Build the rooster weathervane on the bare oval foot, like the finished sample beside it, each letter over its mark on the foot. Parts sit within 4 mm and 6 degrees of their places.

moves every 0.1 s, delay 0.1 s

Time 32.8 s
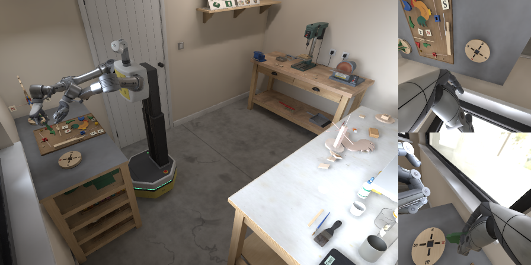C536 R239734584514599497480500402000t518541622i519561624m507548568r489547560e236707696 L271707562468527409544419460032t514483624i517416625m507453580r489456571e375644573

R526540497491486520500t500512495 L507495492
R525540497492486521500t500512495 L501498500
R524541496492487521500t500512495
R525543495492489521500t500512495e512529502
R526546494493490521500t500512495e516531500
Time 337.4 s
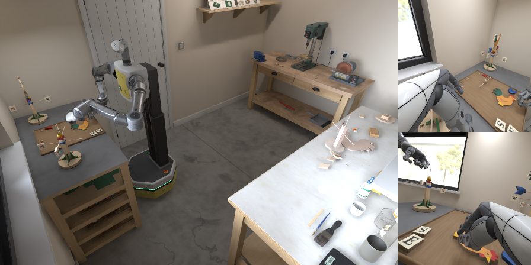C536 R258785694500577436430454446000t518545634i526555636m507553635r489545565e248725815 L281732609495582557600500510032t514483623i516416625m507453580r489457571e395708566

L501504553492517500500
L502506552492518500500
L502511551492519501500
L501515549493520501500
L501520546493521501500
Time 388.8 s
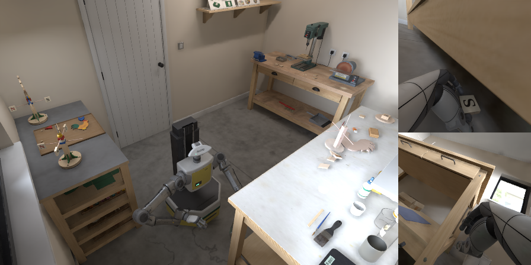C536 R511927516570559460549419467023t515531634i525570635m507571635r489543571e393883510 L617999505524564427405501469030t514482623i516417624m507453580r489457571e594924592

Lt500493499i501507498m500500496r500500497
Lt500494499i501505498r500500497
L499503499t500492498i501507498m500500497r500500497
Lt500493498m500500497r500500497
L498500501t500493498i501507498m500500497r500500497
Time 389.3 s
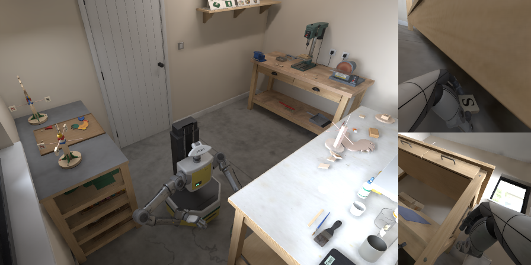C536 R511927516570559460549419467023t515531634i525570635m507571635r489543571e393883510 L618999505525565428405502469024t515477623i517422623m507453576r489456568e594924592

L496498503t500491498i501509498m500500497r500500497
L495496509t500491499m500500497r500499497
L495494514t500491499m500500497r500499497
L495492520t500492499m500500497r500499497
L492492525t500492498m500499497r500499497
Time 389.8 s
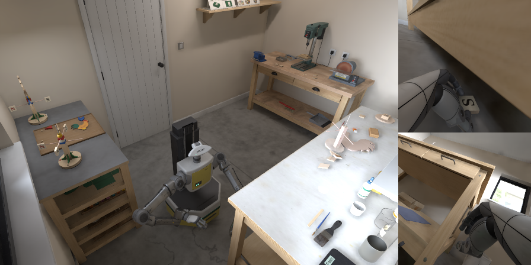C536 R511927516570559460549419467023t515531634i525570635m507571635r489543571e393883510 L615999509524564427405501469022t515476622i517423623m507453571r489455563e600921594

L491490529t500491498i501510497
L491490529t500491498r500499498
L494493519t500491498r500499499
Lt500491498
Lt500493499i501509498
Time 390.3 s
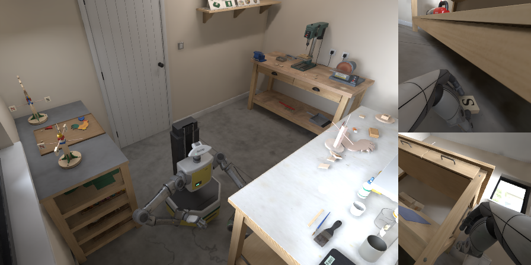C536 R511927516570559460549419467023t515531634i525570635m507571635r489543571e393883510 L612999521524564427405500469022t515476622i517423623m507452568r489454560e607918598

Lt500496499i501506498
L500500501t500497500i501504499m500500501r500500501
L501501505t500497500m500500502r500501502
L502502511500501500500t500497500m500501503r500501503
L502503517500503500500m500501503r500501503
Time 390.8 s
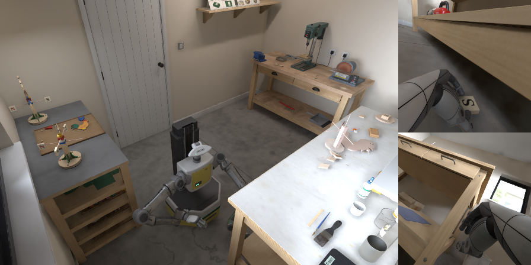C536 R511927516570559460549419467023t515531634i525570635m507571635r489543571e393883510 L612999523524564427405501470022t515476623i517423624m507452570r489455562e608918599

L503504522499503500500t500497499m500500503
L504506526499504500500t500497499m500500502r500501502
L504506529500504500500
L504504530500505500500
L505501532500505500500e518503529
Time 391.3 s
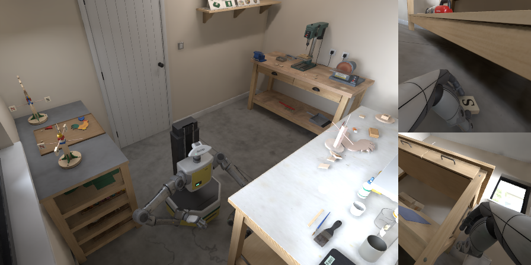C536 R511927516570559460549419467023t515531634i525570635m507571635r489543571e393883510 L614999539518564425403501478022t515476622i517423624m507453573r489456565e615917606

L505500533500505500500e519503531
L505499533500505500500e517500528
L505499532499505500500e515502530
L505500530499504500500e513503531
L504500527500504500500
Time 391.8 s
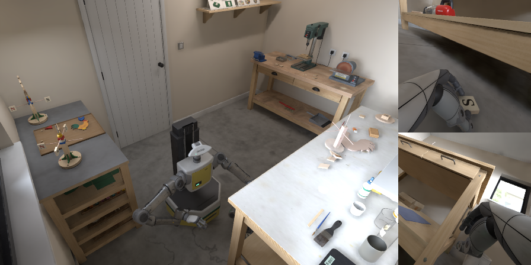C536 R511927516570559460549419467023t515531634i525570635m507571635r489543571e393883510 L616999555512564424401501485022t515476622i517423624m507453573r489456565e624918622

L503499524500504500500t500497500r500499499
L503499519t500497500e507499516
L502500513499502500500t500497500e504502516
L501501507r500500501e501505512
L501502502e500505509
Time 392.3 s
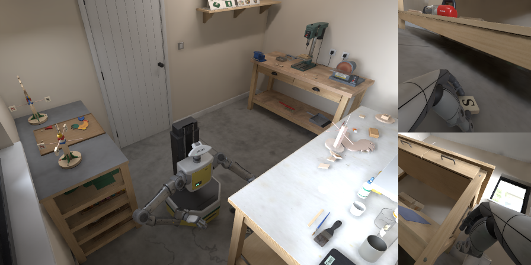C536 R511927516570559460549419467023t515531634i525570635m507571635r489543571e393883510 L617999562509564424401501489022t515476622i517423624m507453573r489455564e627918631

L500503501e499505506
L500502500
hold
hold
hold
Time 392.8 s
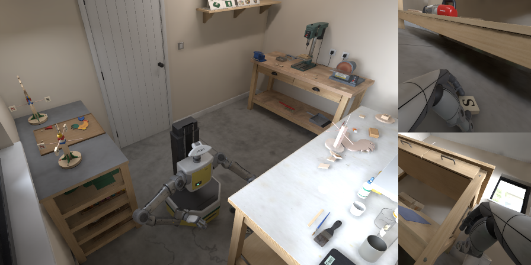C536 R511927516570559460549419467023t515531634i525570635m507571635r489543571e393883510 L617999563509564423401501489023t515477623i518423623m507453573r489455565e627919632

Lt500498500i500502500
Lt500499500i499500500
Lt500501500i500499500
hold
Lt500501500i500498500
Lt500502500
Lt499505501i499494501
Lt498507503i498489505m500500503r500501503
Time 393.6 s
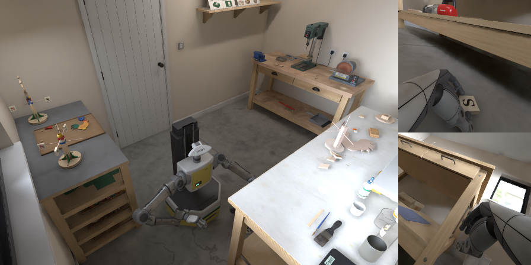C536 R511927516570559460549419467023t515531634i525570635m507571635r489543571e393883510 L617999563509564423401501489026t515479623i518421623m507453573r489455565e626920632

Lt499505503i499492504m500500505r500501504
Li499497502m500500505r500501504
Li500501500m500500504r500501503
hold
L500494500
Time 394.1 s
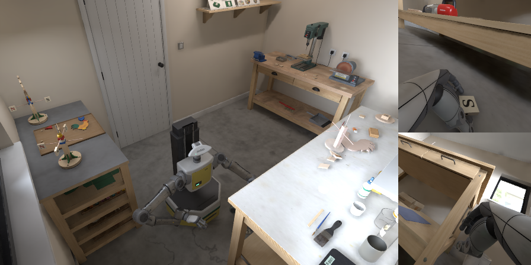C536 R511927516570559460549419467023t515531634i525570635m507571635r489543571e393883510 L617999563509564423401501489036t514485626i516413627m507453580r489457571e626920632

L500485500
L501479501497497504500t501498498i500502499
L500480501490493511500t500496500i500504500m500500499r500500499
L500485502484489517500t500499499i500501499m500500501r500500501
L500488501482487520500t500500501i500501500r500500501
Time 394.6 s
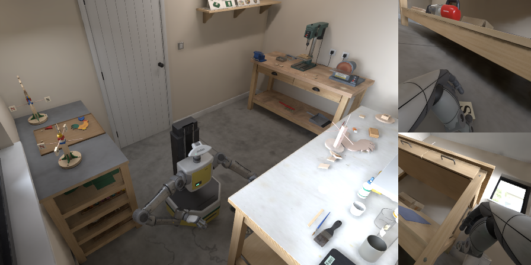C536 R511927516570559460549419467023t515531634i525570635m507571635r489543571e393883510 L617999563508555417403485481032t514482625i516416627m507453580r489457571e630916637

L500489501481487520500t500497500i501503499m500500498r500499499
L500490501482487520500t500500499i500500498m499500500r501500500
L499491501482486521500t500500499i500500499m500501500
L499492501483485521500t500497499i500503499m500500499r500500498
L498493501484485520500t500500499i500499500m500500501r499500500
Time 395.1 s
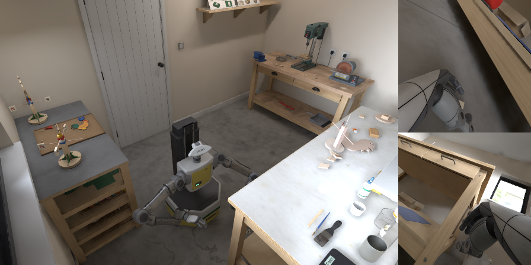C536 R511927516570559460549419467023t515531634i525570635m507571635r489543571e393883510 L617999563513532406421447470031t514482625i517417625m506453580r490457571e631918648

L498492500484485520500t500501499r500500501
L498492500484485521500m500500501
L498492500484485521500e499504513
L498492500485485521500
L498492499486484521500
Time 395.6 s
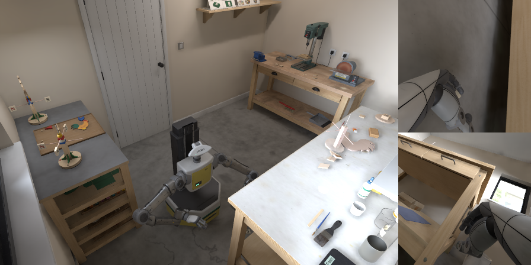C536 R511927516570559460549419467023t515531634i525570635m507571635r489543571e393883510 L617997562534512407460412474032t514483623i517416625m506453580r490457571e630921655

L498492499486484522500
L498492499486484522500
L498492499487483521500
L498491499488483521500
L497491498488483522500
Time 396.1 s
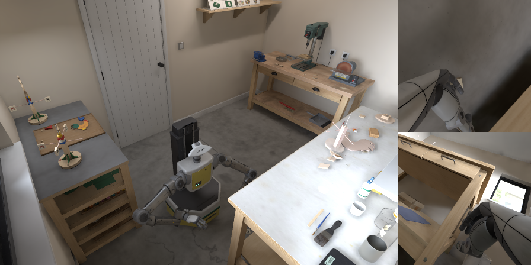C536 R511927516570559460549419467023t515531634i525570635m507571635r489543571e393883510 L617992562557509418504400491032t514483623i517416625m506453580r490457571e627924662

L498491499488483522500
L498490498489482521500
L499490498489482521500
L498491497490482522500
L499491497490482522500
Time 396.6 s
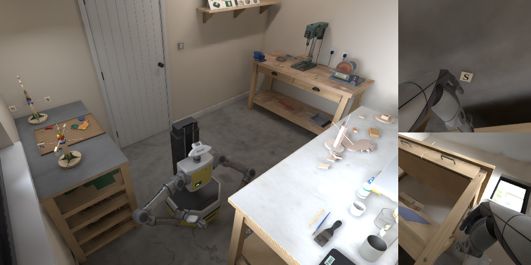C536 R511927516570559460549419467023t515531634i525570635m507571635r489543571e393883510 L616989562574520436538409516032t514483623i517416625m506453580r490457571e625927667

L499494497491482522500
L500499497491481522500
L500503498492481522500
L500505498492481521500
L500505498493481521500e492509504
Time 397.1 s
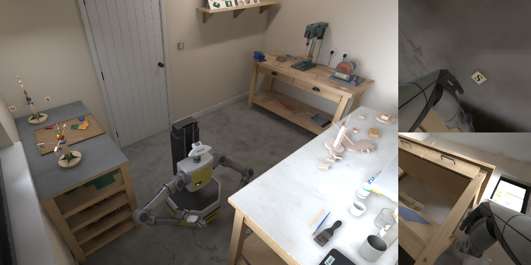C536 R511927516570559460549419467023t515531634i525570635m507571635r489543571e393883510 L616989562579544458560434545032t514483623i517416625m506453580r490457571e621932670

L501505498493480522500e492508503
L501504497493480522500
L501505498494480522500
L502505498495481522500
L503506498495480522500
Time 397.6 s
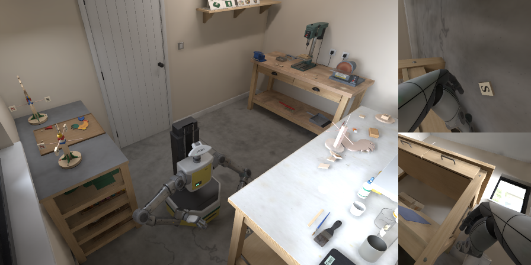C536 R511927516570559460549419467023t515531634i525570635m507571635r489543571e393883510 L616993561568570479558466574032t514483623i517416625m506453580r490457571e616937672

L503506499495480522500
L503506499496480521500
L503507499497480521500
L503508498497479522500
L503509499498479522500
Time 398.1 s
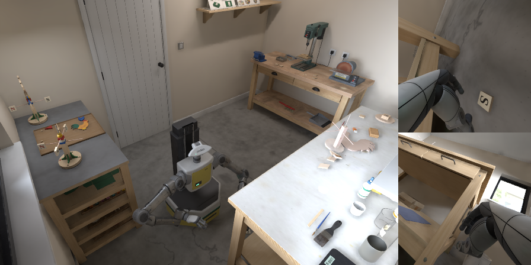C536 R511927516570559460549419467023t515531634i525570635m507571635r489543571e393883510 L617999561536593495532493595032t514483623i517416625m506453580r490457571e611942673

L503510499498480521500
L504511500498480521500
L503513500499480521500
L503511500500485515500
L501505499500492507500
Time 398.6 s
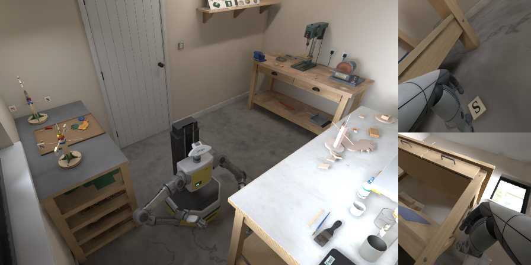C536 R511927516570559460549419467023t515531634i525570635m507571635r489543571e393883510 L617999561501600500498500600032t514483623i517416625m506453580r490457571e606946672

hold
hold
hold
L499510500500502500500
L499521500500504500500
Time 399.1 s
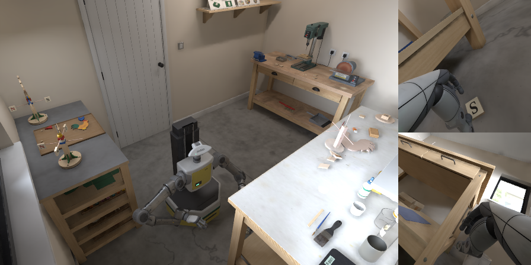C536 R511927516570559460549419467023t515531634i525570635m507571635r489543571e393883510 L617999561499600500498500600032t514483623i517416625m506453580r490457571e605947672

L499522499
L499516499
L500512500
L500510501
L500506500
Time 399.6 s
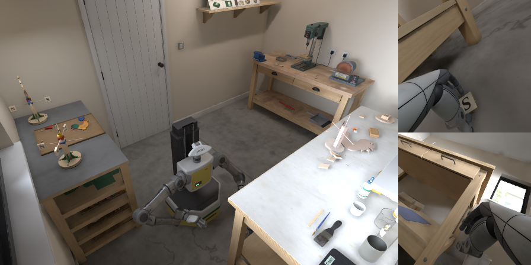C536 R511927516570559460549419467023t515531634i525570635m507571635r489543571e393883510 L617999561499600500500500600032t514483623i517416625m506453580r490457571e604949670

L500504500
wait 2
Lt501498499i500502499
Lt500497500i500502500
Lt500495499i500505499m500500497r500500497
Lt500494499i500506499
Lt500502500i500498500m500500501r500500501
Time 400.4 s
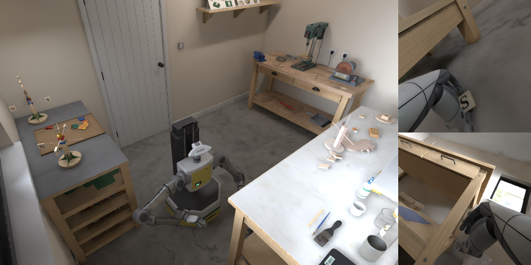C536 R511927516570559460549419467023t515531634i525570635m507571635r489543571e393883510 L617999561499600500499500600026t515479623i517420624m507453578r490457570e603949670

Lt500502499i500498499
L500500500t500502499i500498499
hold
L500500500
L500500500
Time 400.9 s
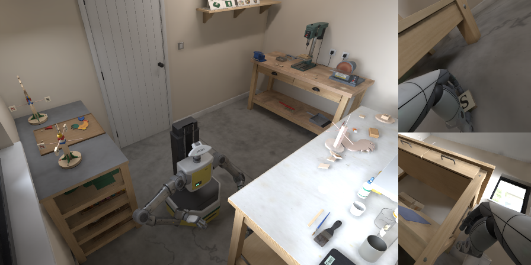C536 R511927516570559460549419467023t515531634i525570635m507571635r489543571e393883510 L617999561499600500500500600028t515480622i517418623m506453580r490457572e603949669

Lt500499500i500501500
Lt501495500i501505500
hold
Li500505500
Lt500499500i500502499r500500499
Lt500496500i500505499m500500497r500500497
Lt500494499i501505498
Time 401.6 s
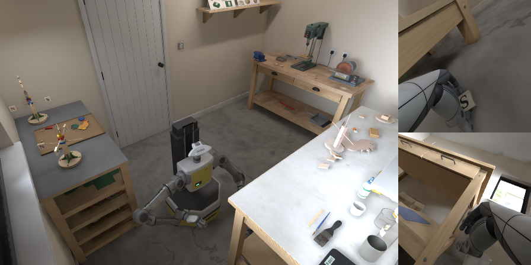C536 R511927516570559460549419467023t515531634i525570635m507571635r489543571e393883510 L617999561499600500499500600025t515478622i517421623m506453580r490457570e603949669

L500497500t500493499i501506499m500500496r500500497
L500493500t500493499i501507499m500500497r500500497
L500487500t500493499m500500497r500500497
L500482500t500494499m500500497r500500497
L500477500
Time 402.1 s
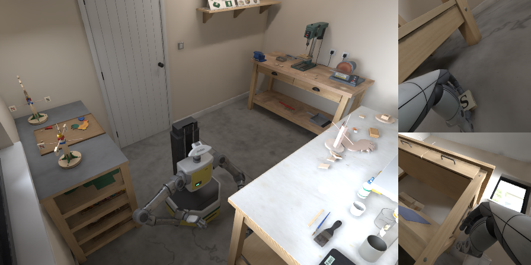C536 R511927516570559460549419467023t515531634i525570635m507571635r489543571e393883510 L617999561500600500500500600024t515477622i517422624m507453573r490457565e604948670

L500475500t500494499m500500497r500499497
L500483500
Lt500494499m500500497r500499497
hold
Lt500494499m500499497r499499498
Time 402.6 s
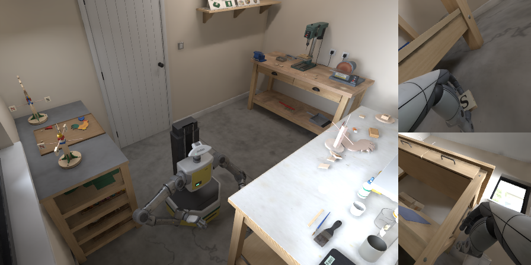C536 R511927516570559460549419467023t515531634i525570635m507571635r489543571e393883510 L617999561500600500499500600024t515477622i517422624m507453570r490455561e606946671

L501498501
L504488506
L507476513500499500500
L510465519500497500500
L513458523500496500500
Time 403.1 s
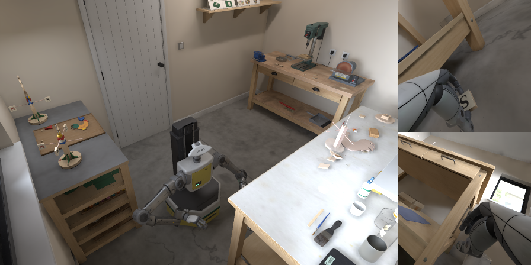C536 R511927516570559460549419467023t515531634i525570635m507571635r489543571e393883510 L619998565500600500498500600024t515477622i517422624m507452568r489454560e609942677

L514454526500496500500
L515452527501496500500
L515451527501495500500
L516450526500495501500
L516450527500495501500
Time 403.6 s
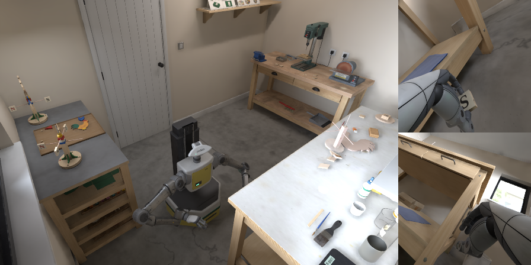C536 R511927516570559460549419467023t515531634i525570635m507571635r489543571e393883510 L628970580500600499488501599024t515477622i517422624m507452568r489455560e617929691

L515451527501494500500
L515451527501494500500
L515451527500495500500e509463523
L515452526500496501500e507462524
L514454525500496501500e505461522
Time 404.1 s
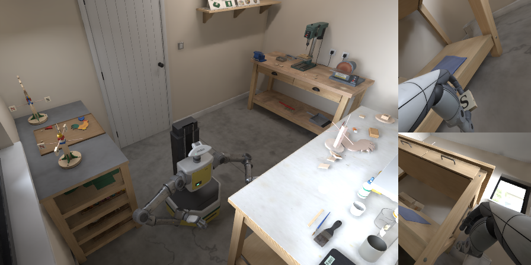C536 R511927516570559460549419467023t515531634i525570635m507571635r489543571e393883510 L636945594500600499479501598024t515477622i517422624m507452568r489454560e622910704

L512461521
L510470517501498500500
L506483509
L502493503
L500499500500500500500
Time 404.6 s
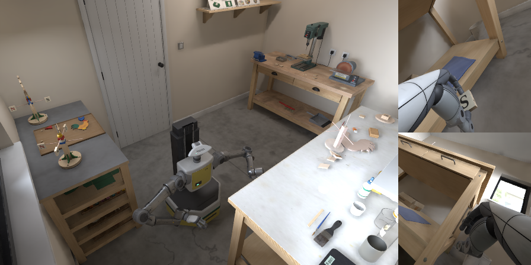C536 R511927516570559460549419467023t515531634i525570635m507571635r489543571e393883510 L639935600500600500477500597024t515477622i517422624m507452568r489454560e623898711

hold
hold
R500497500 L500497501
R500494500e500495500 L500494501e500496500
R500491500e500491500 L500490500e500492500
R499487501e500488500 L499487500e500488499
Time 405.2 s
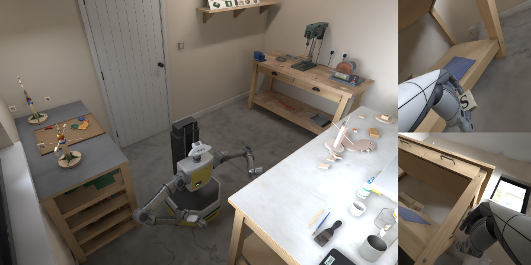C536 R512924516570559460549419467023t515531634i525570635m507571635r489543571e393881510 L639932600500600500477500597024t515477622i517422624m507452568r489455560e623896711

R499484501e500485500 L499484500e500485500
R500480500e500481500 L500481501e500482500
R500477500e500478500 L500477500e500478500
R500475500e500476500 L500474500e501476500
R499473500e500475500 L500472500e501475500
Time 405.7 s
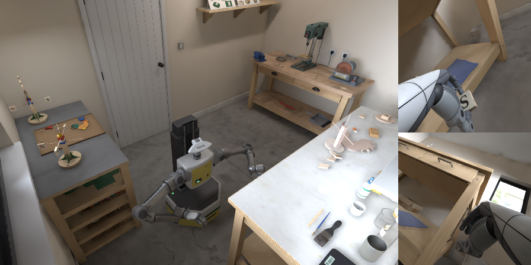C536 R512913516570559460549419467023t515531634i525570635m507571635r489543571e393870510 L639920600500600500477500597024t515477622i517422624m507452568r489455560e623885711

R500474500e500476500 L500474501e501476500
R500477501e500479500 L499477500e500479500
R500478501e500479500 L499477500e500479500
R499478500e500478500 L500477500e500478500
R499477500e500478500 L500477501e500478500
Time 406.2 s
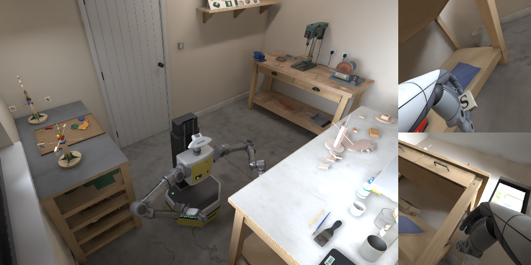C536 R511902516570559460549419467023t515531634i525570635m507571635r489543571e392858510 L639909600500600500477500597024t515477622i517422624m507452568r489454560e623873711

R500477500e500478500 L500478500e500479500
R500477501e501478499 L499477500e500478500
R500477501e501477499 L499476500e500477500
R500476500e500477500 L499475501e500477500
R500477500e500478500 L500477501e500478500
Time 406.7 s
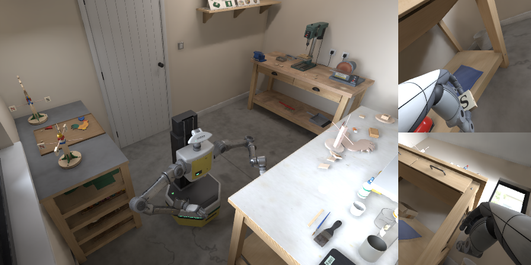C536 R512888516570559460549419467023t515531634i525570635m507571635r489543571e392846510 L639896600500600500477500597024t515477622i517422624m507452568r489455560e623861711

R499477500e500478500 L500477500e500478500
R499478501e500478500 L500478500e500478499
R499476501e500477500 L500476500e500477500
R500476500e500477500 L499476500e500477500
R500475500e500476500 L499475500e500477500
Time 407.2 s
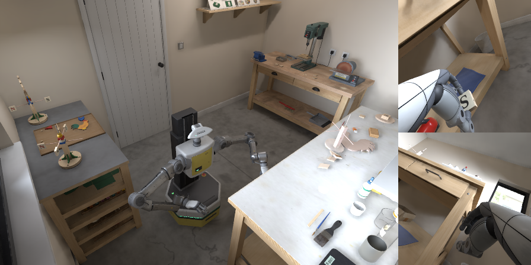C536 R512878516570559460549419467023t515531634i525570635m507571635r489543571e392834510 L639885600500600500477500597024t515477622i517422624m507452568r489455560e623849711

R500476500e501477499 L500475501e500477500
R499476501e500477499 L500475501e500477500
R499478501e500478500 L500478501e500478500
R499478500e500478500 L499478500e500478500
R500476500e500477500 L499476500e501477499
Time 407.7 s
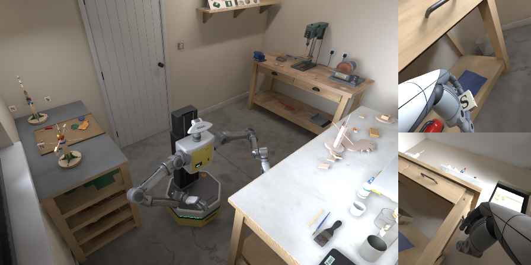C536 R511864516570559460549419467023t515531634i525570635m507571635r489543571e392821510 L639872600500600500477500597024t515477622i517422624m507452568r489454560e623837711

R500477500e501478500 L499477500e500479499
R500477501e501478500 L500477501e500479500
R500477501e500478500 L500476501e500477500
R499476500e500477500 L500476500e501477500
R499479500e500479500 L499479500e501480499
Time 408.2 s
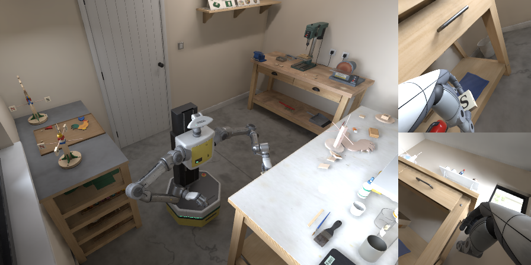C536 R512854516570559460549419467023t515531634i525570635m507571635r489543571e392810510 L639861600500600500477500597024t515477622i517422624m507452568r489455560e623825711

R500480500e500480500 L499480500e500481500
R500478501e500479500 L499477501e500479500
R499477501e500478500 L500476501e500478500
R499478501e500478500 L500478501e500478500
R499480500e501480499 L500480500e500480499
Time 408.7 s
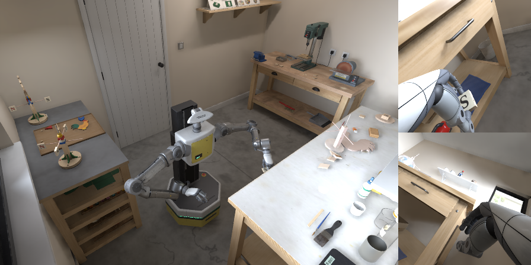C536 R511841516570559460549419467023t515531634i525570635m507571635r489543571e392798510 L639849600500600500477500597024t515477622i517422624m507452568r489455560e623814711

R500483500e501482499 L499483500e499483499
R500486500e501486499 L499486500e499486499
R499490501e501491500 L499490501e500490500
R499494501 L500494501
hold
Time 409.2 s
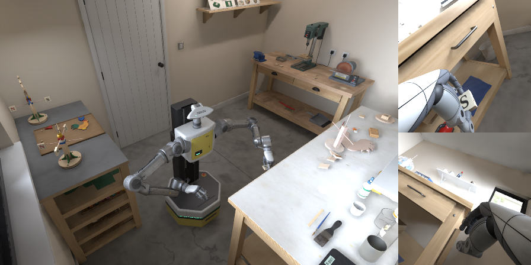C536 R511837516570559460549419467023t515531634i525570635m507571635r489543571e393792510 L639844600500600500477500597024t515477622i517422624m507452568r489455560e623807711

hold
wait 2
R499497500e501497500 L499496500e500498499
R499493500e501493500 L499493500e500494499
R500489501e501490500 L499489501e500490500
R500486501e500487500 L499486501e500487500
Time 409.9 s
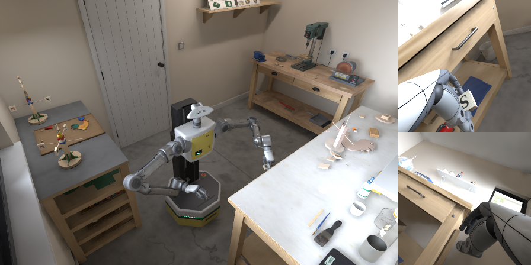C536 R511835516570559460549419467023t515531634i525570635m507571635r489543571e393789510 L639842600500600500477500597024t515477622i517422624m507452568r489455560e623805711

R499482501e500483500 L499482501e500483500
R499479500e500479500 L500479501e500480499
R499476500e500477500 L500476501e501477499
R500473500e500475500 L500473500e502475499
R500473501e500476500 L499473500e502476499
